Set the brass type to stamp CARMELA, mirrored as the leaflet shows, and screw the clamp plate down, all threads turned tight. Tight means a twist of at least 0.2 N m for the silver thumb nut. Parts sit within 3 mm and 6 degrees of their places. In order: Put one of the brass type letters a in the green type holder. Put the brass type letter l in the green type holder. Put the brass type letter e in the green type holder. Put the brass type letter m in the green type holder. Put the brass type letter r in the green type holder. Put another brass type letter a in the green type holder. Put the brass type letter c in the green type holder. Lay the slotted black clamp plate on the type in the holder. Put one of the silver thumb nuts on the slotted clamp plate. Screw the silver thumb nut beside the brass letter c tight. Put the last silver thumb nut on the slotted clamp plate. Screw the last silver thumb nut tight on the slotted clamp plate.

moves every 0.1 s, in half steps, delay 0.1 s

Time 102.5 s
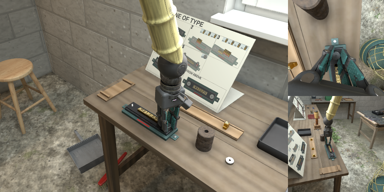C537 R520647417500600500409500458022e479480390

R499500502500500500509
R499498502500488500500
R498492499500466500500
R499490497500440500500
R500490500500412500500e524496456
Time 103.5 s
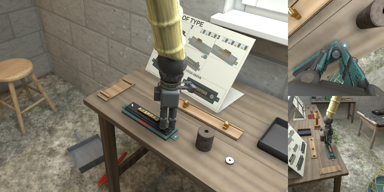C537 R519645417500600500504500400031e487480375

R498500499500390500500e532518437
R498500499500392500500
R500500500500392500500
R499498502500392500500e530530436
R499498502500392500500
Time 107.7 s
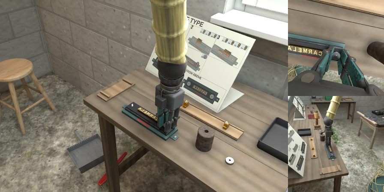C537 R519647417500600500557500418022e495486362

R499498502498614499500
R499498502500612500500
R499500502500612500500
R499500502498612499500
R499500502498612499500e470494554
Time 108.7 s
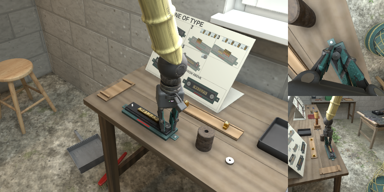C537 R520647417500600500400500500023e478480392

R499500502500602500500
R499500502500562500500
R500500500500468500500
hold
R499500497500484500500
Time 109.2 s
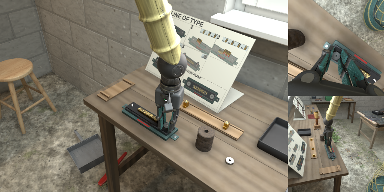C537 R520647417500600500407500536023e474481398

hold
hold
R500498500500504500492
R500498500500510500500
R500498500500514500504
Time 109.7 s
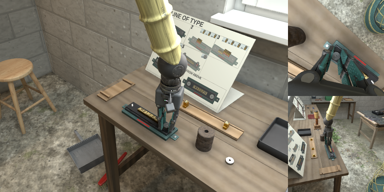C537 R520647417500600500407500537022e474481398

R500498500500516500500
R500498500500498500500
hold
hold
hold
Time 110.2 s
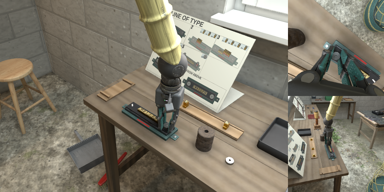C537 R520647417500600500408500540022e474481398

hold
R500500500500500500510
R500500500500500500505
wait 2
R497496501
R497486501
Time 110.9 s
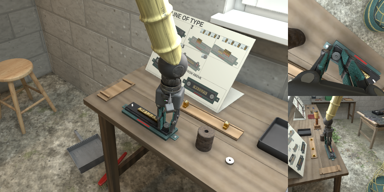C537 R520647417500600500408499540027e474481398

R500472500500498500500
R512448496500488500500
R528430491499472502515
R550434484499454502500
R565454477499440502500
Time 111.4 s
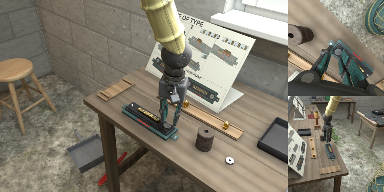C537 R523637416499600500405499530032e472473394

R568472472499434502500e538496434
R565476470498430499500e540500433
R559480468498430496500e536500435
R554484467499430494500
R552490463499428494500
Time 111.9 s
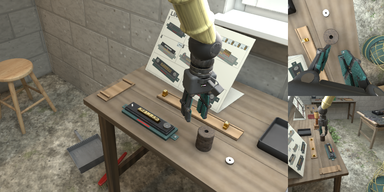C537 R541628409500600499405500468042e481471377

R552496463499428494500
R551500462496430495500
R547504460496430495500
R545510460496430495500e532524430
R542514461495430497500
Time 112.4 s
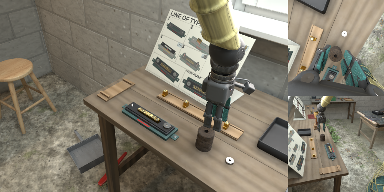C537 R556627397507600499454502411042e492476355

R535520461494430501500
R527526465497430505500
R520540468500434507500
R516550470500438510500
R508558479499454509500e530570453
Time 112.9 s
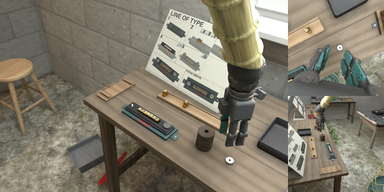C537 R564634389505600500513499401042e500486339

R502556490499474504500e522558479
R498536499502488501500e512534496
R496514502
hold
hold
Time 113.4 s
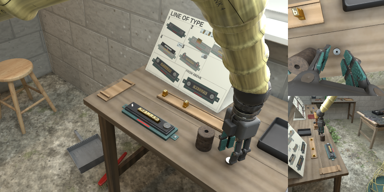C537 R566646386500600500537500407042e505499334

R500500500
hold
hold
hold
hold
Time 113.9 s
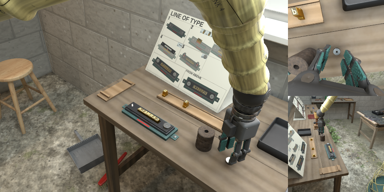C537 R566646386500600501537501407042e505499333

R499496502
hold
hold
hold
R501516498500500500492
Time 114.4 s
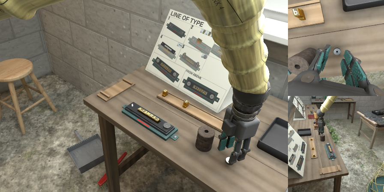C537 R566646386500600501536501407042e505499334

R505534496497500501500
R504534498
R502522501
R497512501
R496504499
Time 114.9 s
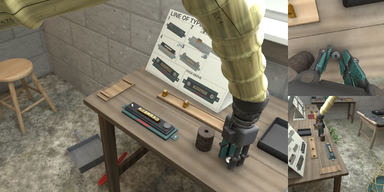C537 R567653385499600499536499407034e507504336

R497502501
hold
R500500500500500500466
hold
R497498501
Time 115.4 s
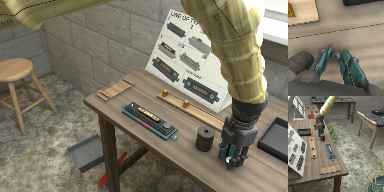C537 R567654385500600499536500407023e507505336

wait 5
R500500500
hold
hold
R498486499
R497468501
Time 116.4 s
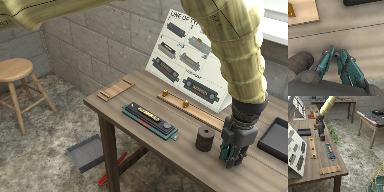C537 R567653385500600499536500407022e507504336

R494438505498492499500e488456482
R490416508498478496500
R480414518498458492500
R467426530496438488500
R455444540495428487500
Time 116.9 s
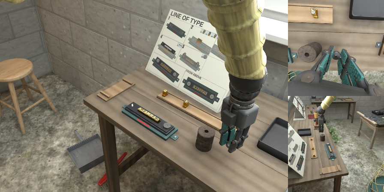C537 R562634389507600499563495423022e501487332

R451458546494426488500e479454505
R446474550496426492500e486472503
R443486553496426495500e491482506
R438494557496426495500e494488508
R434498559498428496500e497494508
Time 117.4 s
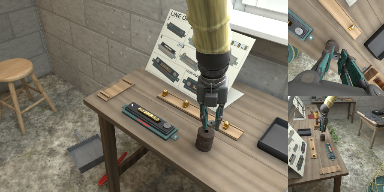C537 R547627402515599503598486484022e497479335

R433500558497428498500e499500512
R432500555495428497500e500502514
R431502557494428498500e500504517
R430504556494428498500e501506520
R429506553492428497500e501508523
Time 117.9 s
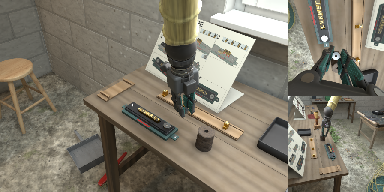C537 R530628416514599508588484545022e497479339

R427506552492428497500e502510526
R429506550493430500500e502512528
R426508551493430500500e503514527
R426510551492430502500
R424510550491432503500
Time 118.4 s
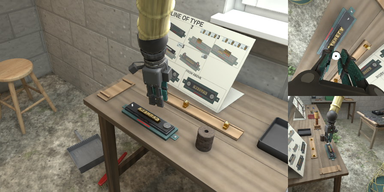C537 R507630431510599508532489594022e497482349

R421508550492432504500
R422510548491434506500e504526537
R424522547488436506500e506538543
R433536541490442508500
R458544525494462505500
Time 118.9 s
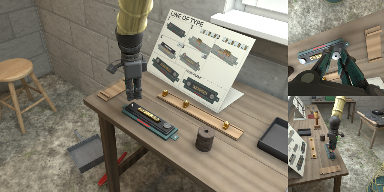C537 R488635443502600502475499597022e497488360

R484540509498484503500
R497526501
R498512499
R500504500
hold
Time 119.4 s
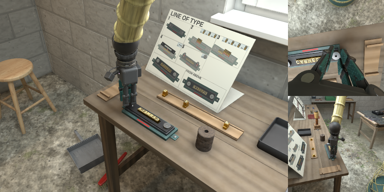C537 R484643445500600500464500593022e497495367

hold
hold
hold
hold
R513502502
R525506505
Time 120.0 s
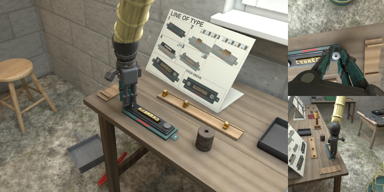C537 R485643445500600500464500593022e498495367

R519506504
R507506500
R498504499
R496504499
R497504501
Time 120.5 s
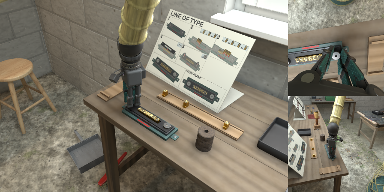C537 R488645446500600500464500593022e498497367

R498506499
R498508499e503510499
R498508499e503510499
R498506499e502506501
R498504499e502504501
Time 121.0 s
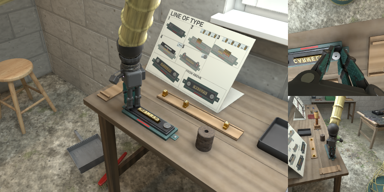C537 R488646446500600500464500593022e498498367

hold
hold
R498502499500544500500
R497500501500590500500e483480527
R497500501500604500500
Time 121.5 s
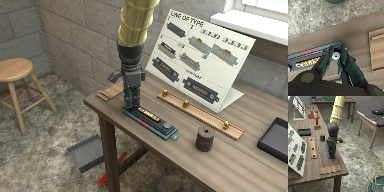C537 R488646446500600500496500600022e497496370

R497500501500606500500
R497500501500606500500
R497500501500608500500e471474541
R497500501500612500500
R497500501500612500500
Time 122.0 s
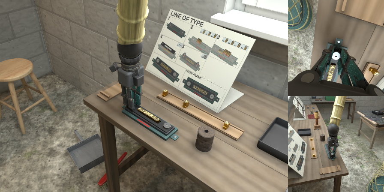C537 R488646446500600500584499554022e489488381

R496500499499616502500
R496500499499616502500
R496500499499614502500
R496500499499614502500
R496500499497616501500e456484550
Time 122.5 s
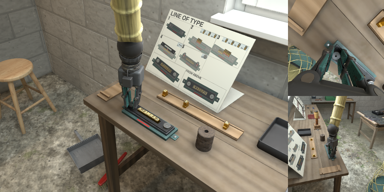C537 R488646446500600500591500459022e478482393

R494500498497616501500
R494500498500616500500
R494500498500616500500
R494500498499616502500
R494500498499616502500
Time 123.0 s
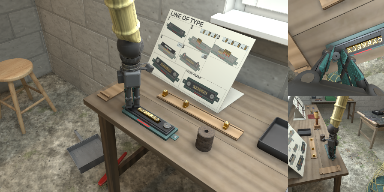C537 R488646446500600501493501400022e464478408

R493500500499616502500e462500537
R493500500499616502500
R493500500499614502500
R493500500497616501500
R493500500497614501500e457506538
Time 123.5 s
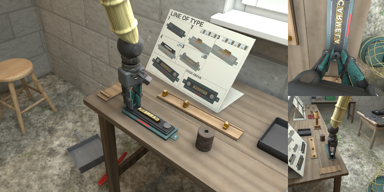C537 R489646446500600501407501463022e452478418

R493500500499614502500
R494500498499614502500
R494500498499616502500
R494500498499616502500
R494500498497614501500
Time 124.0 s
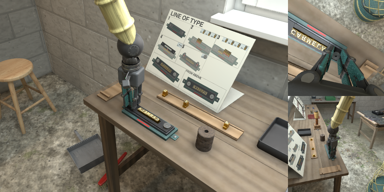C537 R489646446500600501425500566022e439481428

R494500498497588501500
R493500500500542500500
R494500498500510500500
hold
R494500498499500502500
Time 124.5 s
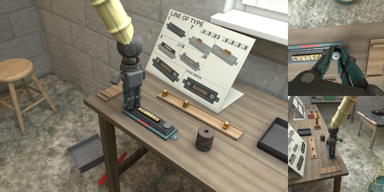C537 R489646446501600501458499591022e432483433

hold
hold
R496500499499498502510
R497498501499496502509
R500494500499476502500
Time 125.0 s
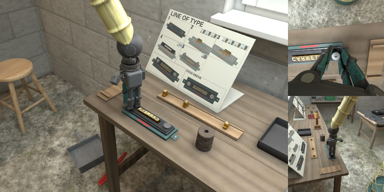C537 R488646446500600501457500590032e432484433

R502490501500452500500
R500490500500424500500
R498490499499402502500e549476458
R500494500502394501500e556478454
R502498501502392501500
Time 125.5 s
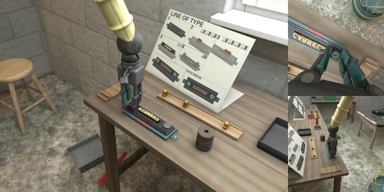C537 R488644446500600500411500545031e439479427

R500500500500392500500e549490461
R499500502500392500500
R500498500502392501500
R500500500501392503500
R500500500500392500500
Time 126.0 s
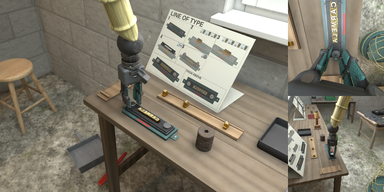C537 R488644446499600500423500436031e455476415

R499500502500392500500
R497498501500390500500
R498498499502392501500e542500456
R501500498502394501500
R500500500500394500500e542508456
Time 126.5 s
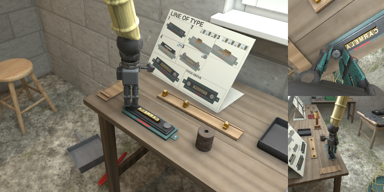C537 R488644446500600500517500401031e465477405

R499500502500392500500
R500500500500392500500
R500500500500392500500
R498500499500394500500
R500500500500392500500
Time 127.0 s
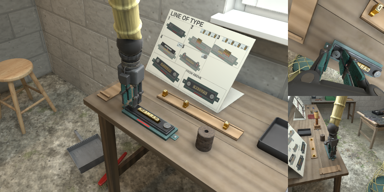C537 R488644446500600500594500465031e477480393

R500500500500390500500e550524442
R498500499500392500500
R500500500500394500500
R499500502500392500500e542534446
R497500501500392500500
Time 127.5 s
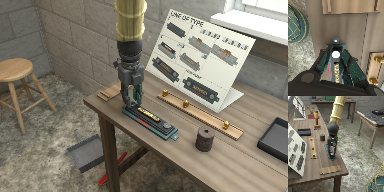C537 R488644446501600500583500556031e487486382

R498500499500392500500
R500500500500392500500e530530457
R500500500500394500500
R500500500500396500500e525532464
R497504501500396500500
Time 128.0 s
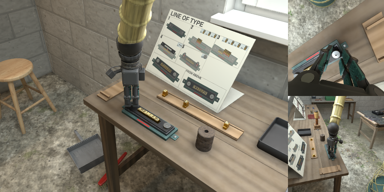C537 R488644446501600500484500599031e498496368

R498508499499398502500
R500508500500414500500e515528479
R500510500500434500486
R498508499500462500500
R499502502500486500500
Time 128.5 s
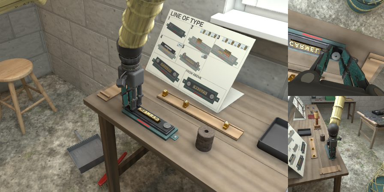C537 R488647446500600500425500566027e501502364

hold
hold
hold
R497500501500546500500e479466534
R497500501500590500500
R499500502500602500500
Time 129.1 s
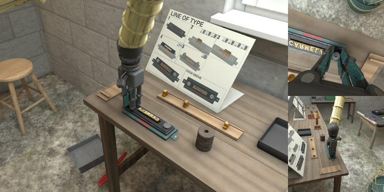C537 R488647446500600500440500580023e497497369

R497500501500604500500
R498500499500606500500
R498500499500608500500
R497500501498610499500
R497500501498608499500
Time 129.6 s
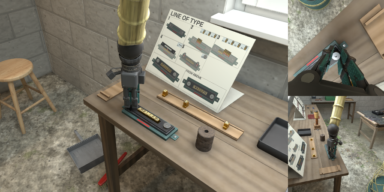C537 R488647446500600501527499596023e491490378

R497500501500608500500e461474549
R498500499499608502500
R498500499499610502500
R498500499498608499500
R496500499498608499500
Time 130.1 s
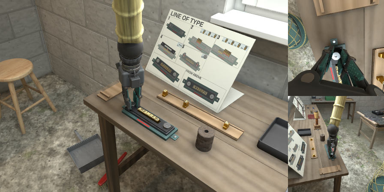C537 R488647446500600501599500514023e477482394

R496500499497610501500
R496500499499610502500
R496500499500608500500
R496500499497608501500
R496500499497608501500
